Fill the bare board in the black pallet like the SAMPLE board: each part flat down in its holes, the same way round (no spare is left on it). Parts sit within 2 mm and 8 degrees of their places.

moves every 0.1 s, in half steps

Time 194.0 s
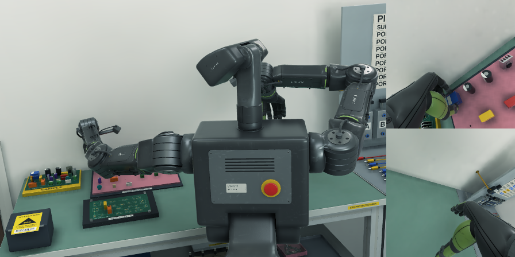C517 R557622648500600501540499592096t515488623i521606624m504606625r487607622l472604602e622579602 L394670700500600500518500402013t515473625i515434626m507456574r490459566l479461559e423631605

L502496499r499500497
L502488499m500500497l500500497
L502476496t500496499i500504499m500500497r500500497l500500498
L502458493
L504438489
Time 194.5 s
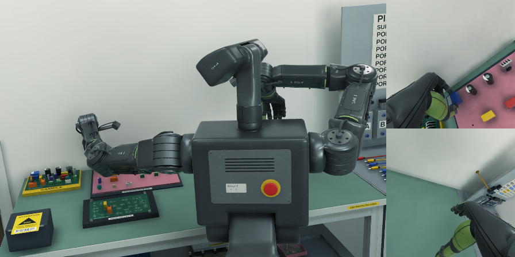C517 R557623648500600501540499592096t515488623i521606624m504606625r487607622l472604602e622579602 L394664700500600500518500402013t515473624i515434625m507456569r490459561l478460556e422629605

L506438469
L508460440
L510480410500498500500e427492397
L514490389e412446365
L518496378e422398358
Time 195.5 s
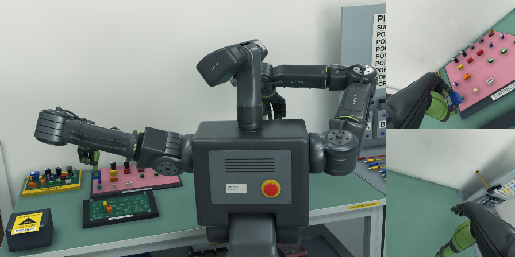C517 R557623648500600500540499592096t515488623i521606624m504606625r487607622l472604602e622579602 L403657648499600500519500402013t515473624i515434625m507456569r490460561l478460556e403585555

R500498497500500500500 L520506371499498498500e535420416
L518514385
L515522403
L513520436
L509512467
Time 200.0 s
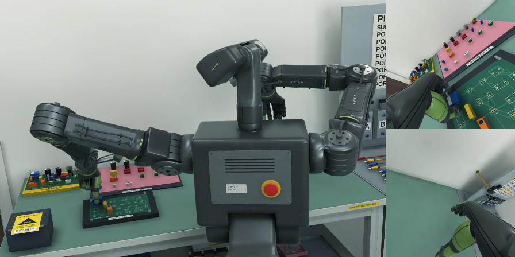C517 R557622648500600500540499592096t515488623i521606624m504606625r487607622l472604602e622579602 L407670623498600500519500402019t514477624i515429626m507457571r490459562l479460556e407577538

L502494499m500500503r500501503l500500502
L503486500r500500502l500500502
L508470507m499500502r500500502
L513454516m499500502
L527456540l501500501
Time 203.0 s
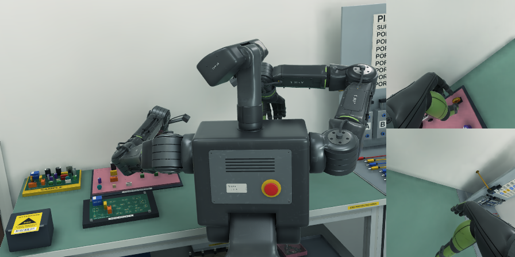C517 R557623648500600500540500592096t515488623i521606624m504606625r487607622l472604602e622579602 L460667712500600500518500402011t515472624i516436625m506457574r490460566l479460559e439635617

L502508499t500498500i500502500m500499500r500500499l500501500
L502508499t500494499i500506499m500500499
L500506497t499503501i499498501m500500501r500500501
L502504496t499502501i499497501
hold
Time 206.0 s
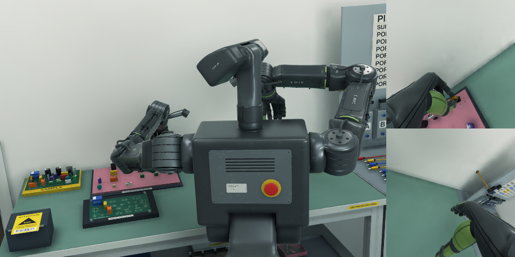C517 R557623648500600500540500592096t515488623i521606624m504606625r487607622l472604602e622579602 L460662711500600500519500402000t515462624i516443626m506456569r490459561l479460555e438633618

L471460441498474501500
L457484414498462501500e441502455
L444494391500452500500
L436498379499446498500
L435498378497444500500
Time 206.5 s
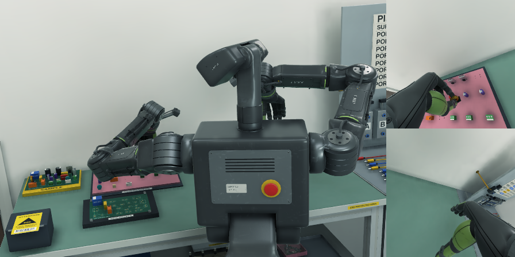C517 R557622648500600500540500592096t515488623i521606624m504606625r487607622l472604602e621579602 L446657685500600501557501418000t515462624i516443626m506456569r490459561l479460555e422633604

R503498497 L435498378497442500500
L437498376497442500500
L437498376497444500500
L433498375496444501500e446448420
L434498376496442501500e448424416
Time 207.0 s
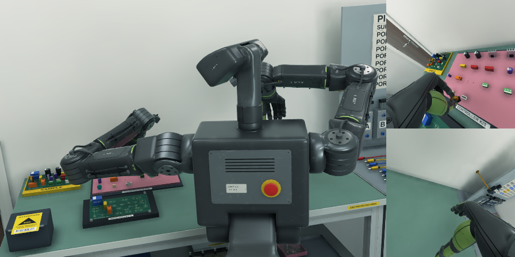C517 R557622648500600500540500592096t515488623i521606624m504606625r487607622l472604602e622579602 L428657652500600501590500457000t515462624i516443626m506456569r490459561l479460555e407626584

L435498375497442500500
L435500375497444500500
L437500376498444501500
L440506384498446501500
L446514395499450498500
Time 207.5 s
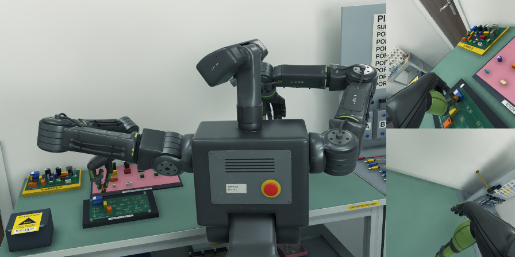C517 R557622647500600500540500592096t515488623i521606624m504606625r487607622l472604602e622579602 L412658621499600500600501506000t515462624i516443626m506456569r490459561l479460555e401592560

L459516420499462498500
L475512453497478500500
L491506479
L498500494498498501500
hold
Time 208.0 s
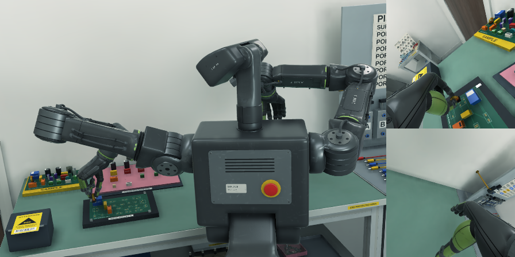C517 R557622648500600500540500592096t515488623i521606624m504606625r487607622l472604602e622579602 L407661612500600500598500520000t515462624i516443626m506456569r490459561l479460555e403583554

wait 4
L502498499
hold
L502498499
hold
hold
L503506497500498503500
L504514499501496507500
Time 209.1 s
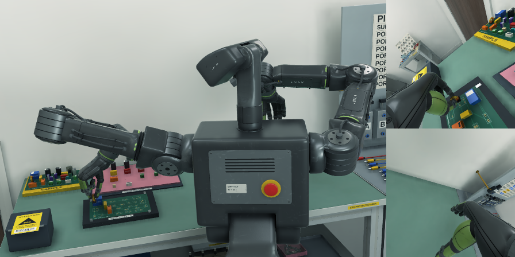C517 R557622648500600500540499592096t515488623i521606624m504606625r487607622l472604602e622579602 L407662612498600499598502521000t515462624i516443626m506456569r490459561l479460555e403584555

L504516499501494507500
L504516499501494507500
L503514497
L503512497500500503500
L503508497
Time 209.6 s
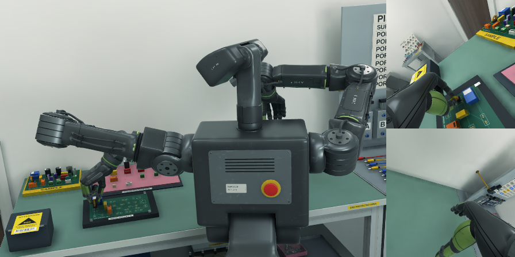C517 R557622648500600500540499592096t515488623i521606624m504606625r487607622l472604602e622579602 L407667612494600499597506524000t515462624i516443626m506456569r490459561l479460555e402588558

L502504499
L502500499
hold
hold
L502500499
hold
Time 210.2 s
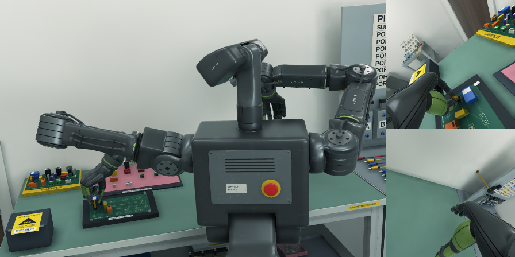C517 R557622648500600500540499592096t515488623i521606624m504606625r487607622l472604602e622579602 L407668612494600499597506523000t515462624i516443626m506456569r490459561l479460555e402589559

L502500499
L502500499
L502502499
L503502497
L503502497
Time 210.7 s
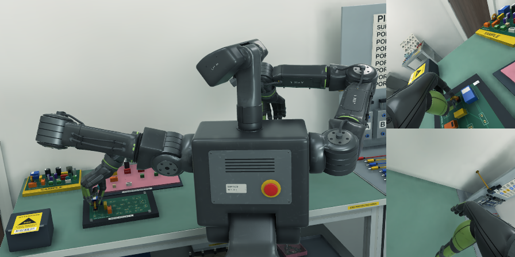C517 R557622648500600500540500592096t515488623i521606624m504606625r487607622l472604602e622579602 L407668612494600500597506524000t515462624i516443626m506456569r490459561l479460555e402589559

hold
L502500499
hold
hold
hold
Lt501498499i500502499
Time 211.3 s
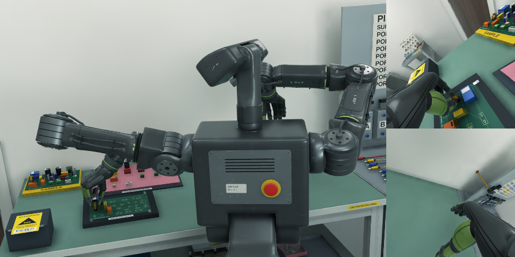C517 R557622648500600500540499592096t515488623i521606624m504606625r487607622l472604602e622579602 L407669612494600499597506524000t515462624i516443626m506456569r490459561l479460555e402590559

Lt499500500i500501500
Lt500502500i500498500
Lt500504500i500496500
Lt500507500i499493500m500500501r500500501l500500501
Lm500500502r500500502l500500502
Li499497500m500500502
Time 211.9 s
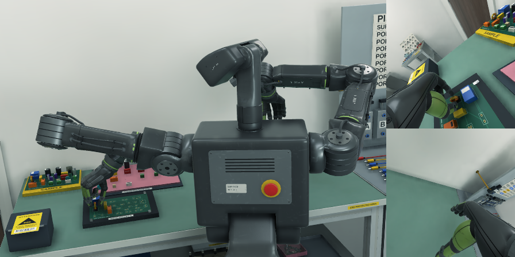C517 R557622648500600500540500592096t515488623i521606624m504606625r487607622l472604602e622579602 L407669612494600499597506523007t515468624i516437626m506456569r490459561l479460556e402590559

Lt500501500m500500502r500500502l500500502
L502492499m500500502r500500502
L502486499m500500502
L502472506500502500500m500500502r500500502l500501501
L501458517499504498500m500500502r500501501
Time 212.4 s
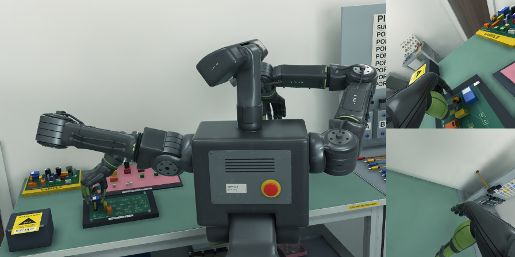C517 R557622648500600500540499592096t515488623i521606624m504606625r487607622l472604602e622579602 L407666613494600499597506523009t515470624i515436626m506456573r490459565l478460558e402589559

L501460546499508498500r500501501
L502474583500516500500l501500501
L502490614502522499500
L501498632500526497500
L501500638500526497500e525652588
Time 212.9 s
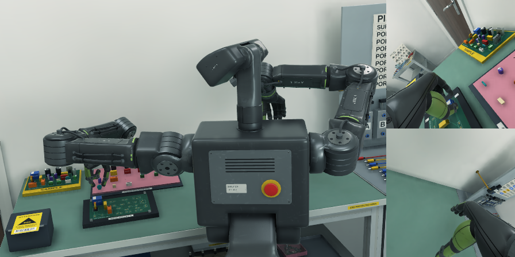C517 R557622648500600500540499592096t515488623i521606624m504606625r487607622l472604602e622579602 L407660637496600499600504508009t515470624i515436626m506456574r490460566l479461560e401610571

L503500641502526499500e545624597
L506496641503526500500
L506496641503528500500
L504498643503528500500
L501502642503528500500
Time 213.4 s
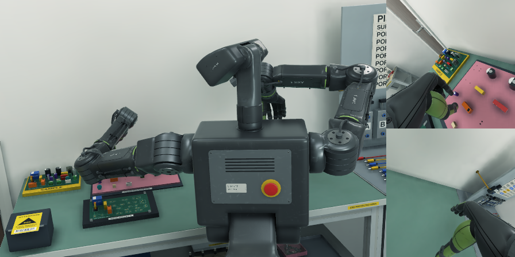C517 R557623648500600500540499592096t515488623i521606624m504606625r487607622l472604602e622579602 L407661674499600499599500484009t515470624i515436626m506456574r490460566l479461560e416631598

L501506635503526500500
L501510620503522500500
L502510588504518502500
L502504550
L499500521503504503500
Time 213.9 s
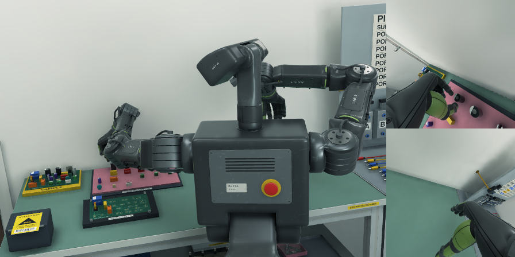C517 R557623648500600500540500592096t515488623i521606624m504606625r487607622l472604602e622579602 L408664701501600499595499467009t515470624i515436626m506456574r490460566l479461560e435627617

hold
hold
hold
hold
L502502499t500506500i500494500
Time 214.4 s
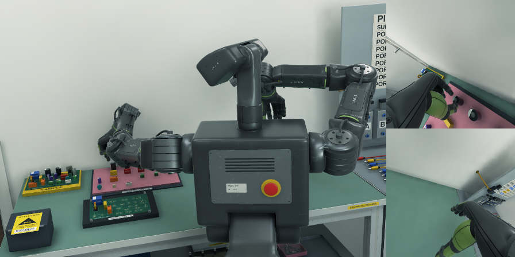C517 R557622648500600500540499592096t515488623i521606624m504606625r487607622l472604602e622579602 L407664702500600499594500467009t515470624i515436626m506456574r490460566l479461560e436627618

L502506499
L503510497
L502510496
L502508496
L500506497
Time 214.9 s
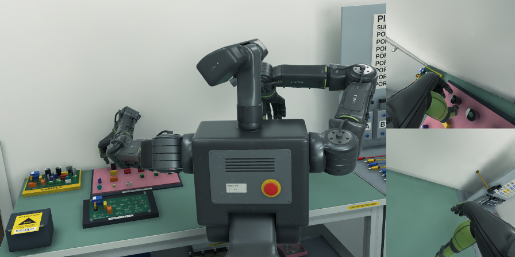C517 R557622648500600500540500592096t515488623i521606624m504606625r487607622l472604602e622579602 L407667702500600499594500467018t515476624i515430626m506456574r490460566l479461560e436628617

L502506499
L503506497
hold
L500500497
hold
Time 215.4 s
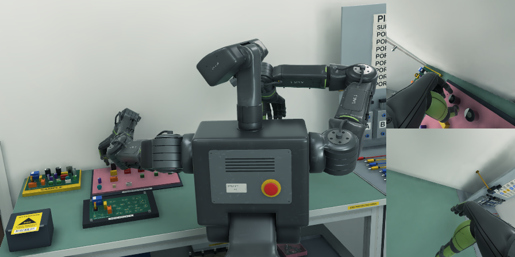C517 R557622648500600500540500592096t515488623i521606624m504606625r487607622l472604602e622579602 L407669702500600499594500467018t515476624i515430626m506456574r490460566l479461560e436629617

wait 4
L503494495
hold
hold
hold
Lt500495500i499506500
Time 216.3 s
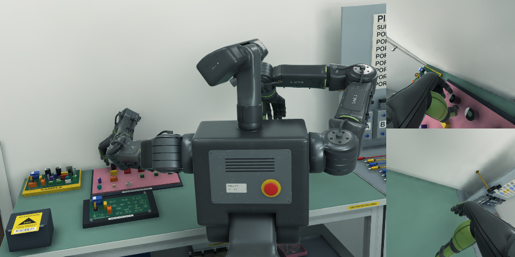C517 R557622648500600500540500592096t515488623i521606624m504606625r487607622l472604602e622579602 L407669702500600499594500467018t515476624i515430626m506456574r490460566l479461560e436629617

hold
Lt500495500i500507500
Lt500496500i501507500
Lt500496500i501507500
Lt500498499i500505498
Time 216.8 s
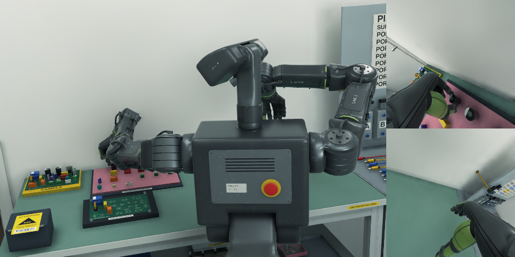C517 R557622648500600500540500592096t515488623i521606624m504606625r487607622l472604602e622579602 L407669702500600499594500467009t515471625i515438627m506456574r490460566l479461560e436629617

Lt501496499i501506498m500500498r500500498l500500498
Li501505498m500500497r500500497
L502492499i501504499m500500497l500500497
L502482499m500500497r500500498
L502470496
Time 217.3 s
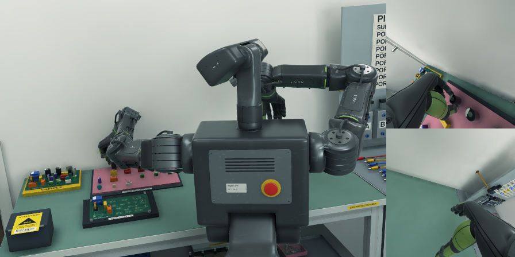C517 R557623648500600500540500592096t515488623i521606624m504606625r487607622l472604602e622579602 L407667702500600499594500467009t515472625i516439626m506456570r491460563l479461557e436628617

L502450493502504499500m500500497r499499498l500499498
L504434489502510499500e478480489
L507448477500526500500e457492468
L511472460500546500500e434508443
L515490445500562500500
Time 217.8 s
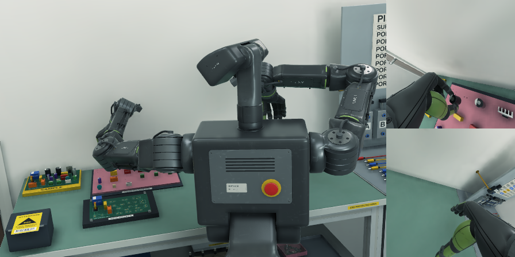C517 R557622648500600500540500592096t515488623i521606624m504606625r487607622l472604602e622579602 L409656698500600500586500449009t515472625i516439626m506456568r490459561l478460555e426627610

L518496437502572499500
L520498432500578497500
L520496432499580498500
L520496432499580498500
L520496432500580497500
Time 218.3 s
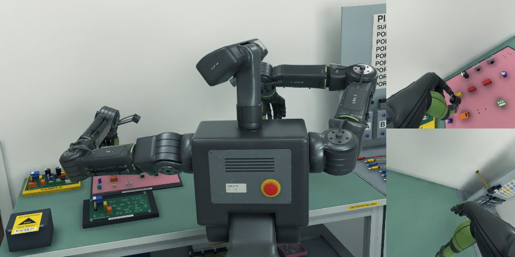C517 R557622648500600500540500592096t515488623i521606624m504606625r487607622l472604602e622579602 L414656679499600499525500403009t515472625i516439626m506456568r490459561l478460555e407623584

L520496432500578497500
L519494434500578497500
L520494435500580497500
L518494437503578497500
L519496434503578497500e495460471
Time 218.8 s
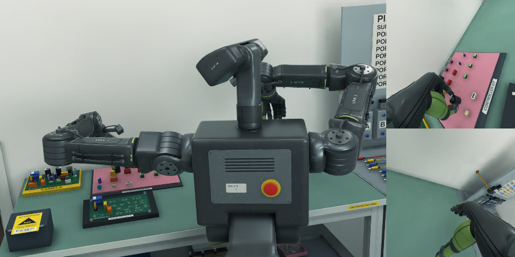C517 R557623648500600500540500592096t515488623i521606624m504606625r487607622l472604602e622579602 L420656662499600500454500411009t515472625i516439626m506456568r490459561l478460555e400605568

L517496435500578497500
L518496437500580497500
L520498435499580498500
L520496435500578500500
L520498432500580500500
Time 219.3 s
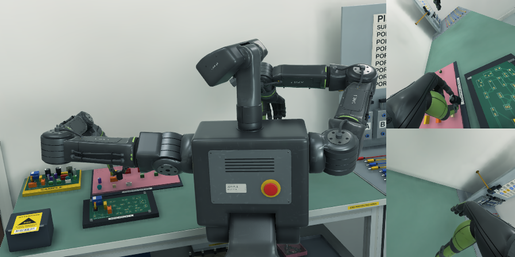C517 R557622648500600500540500592096t515488623i521606624m504606625r487607622l472604602e622579602 L424656645499600501407499464009t515472625i516439626m506456568r490459561l478460555e400602565

L520500432499580498500
L521504434499578498500
L519510441499572498500
L515516452499560498500
L511514466499540498500
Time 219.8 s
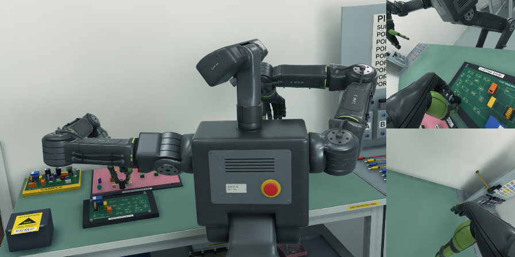C517 R557622648500600500540500592096t515488623i521606624m504606625r487607622l472604602e622579602 L429659630500600500403500526009t515472625i516439626m506456568r490459561l478460555e400605567

L507508479500520500500
L504502492500508500500
hold
L502498499
hold
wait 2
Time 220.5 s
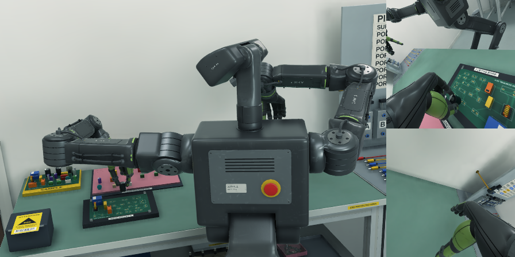C517 R557622648500600500540500592096t515488623i521606624m504606625r487607622l472604602e622579602 L429660629500600500405500532009t515472625i516439626m506456568r490459561l478460555e400605567

L503506497501498504500
L505514496502498506500
L505518496502498506500
L503518497503498507500
L503518497
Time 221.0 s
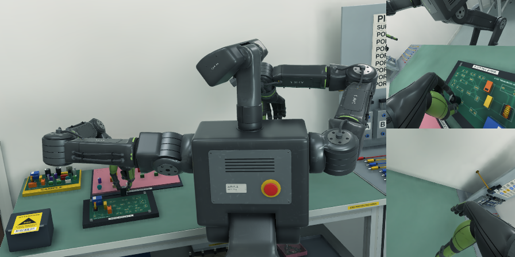C517 R557622648500600500540500592096t515488623i521606624m504606625r487607622l472604602e622579602 L430664628496600502405495530009t515472625i516439626m506456568r490459561l478460555e400604567

L502514496
L500508497
L502504499
hold
hold
hold
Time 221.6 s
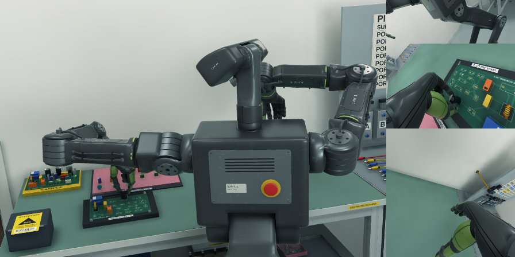C517 R557622648500600500540500592096t515488623i521606624m504606625r487607622l472604602e622579602 L430667628495600502405495530009t515472625i516439626m506456568r490459561l478460555e400605567

L500498497502498499500
L500500497502498496500
L500500497
L500500497
L500500497
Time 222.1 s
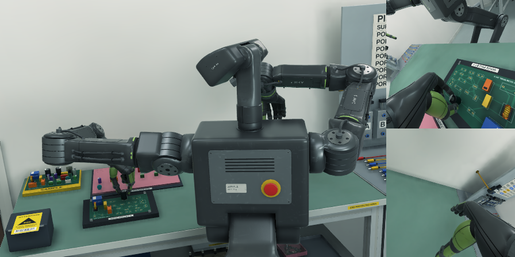C517 R557622648500600500540500592096t515488623i521606624m504606625r487607622l472604602e622579602 L430667628497600503404496529009t515472625i516439626m506456568r490459561l478460555e400604566

L502502499
L503502497
hold
L500498497
L502498499
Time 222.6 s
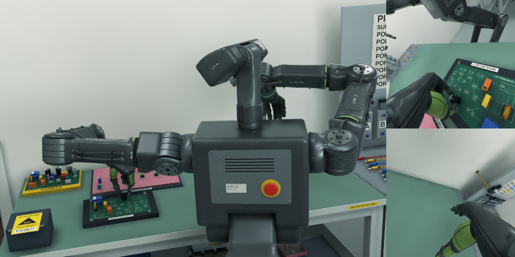C517 R557622648500600500540500592096t515488623i521606624m504606625r487607622l472604602e622579602 L430668628497600503404496529009t515472625i516439626m506456568r490459561l478460555e400604566

hold
hold
Lt501496499i500502499
Lt500499500i500501500
Lt500501500i500499500
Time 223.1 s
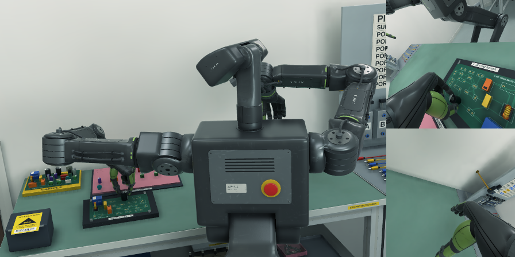C517 R557622648500600500540500592096t515488623i521606624m504606625r487607622l472604602e622579602 L430668628497600503404496529010t515472625i516438626m506456568r490459561l478460555e400604566

Lt500504500i500497500
Lt500505500i500495500
Li500494500m500500502r500500502l500500502
Lt500501500m500501503r500501503
Lt500499500i499498500m500501504r500500504
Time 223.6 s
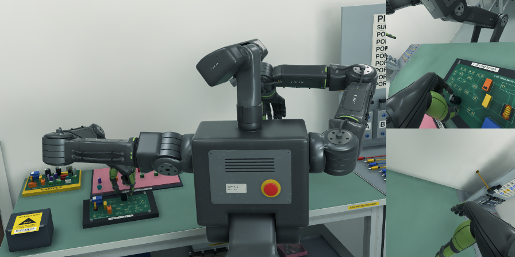C517 R557622648500600500540500592096t515488623i521606624m504606625r487607622l472604602e622579602 L430668628497600503404496529017t515476625i516431626m506457571r490460563l478460557e400604566

Lm500501503r500500502l500500502
L500492497m500500502r500500502
L500486497m500499502
L502474499l501501501
L502466499
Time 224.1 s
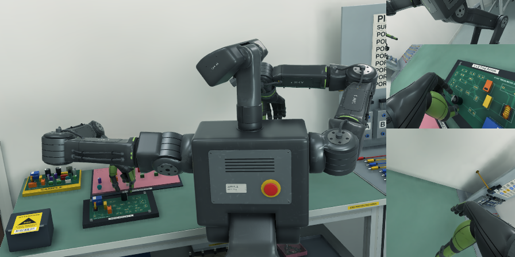C517 R557622648500600500540500592096t515488623i521606624m504606625r487607622l472604602e622579602 L430665628497600503404496529017t515475625i515431626m507457574r490460566l478460559e400604566

L502472499
L503482497l500501501
L503490497
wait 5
L502498499
hold
hold
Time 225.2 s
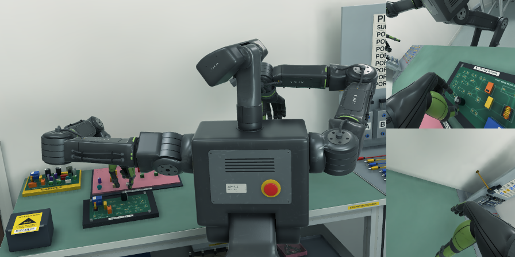C517 R557622648500600500540500592096t515488623i521606624m504606625r487607622l472604602e622579602 L430662628497600503404496529017t515475625i515431626m507456574r490460566l478461560e400603566

L500498497 B500499500
B503492500
B508479500
B513464500
B517453499
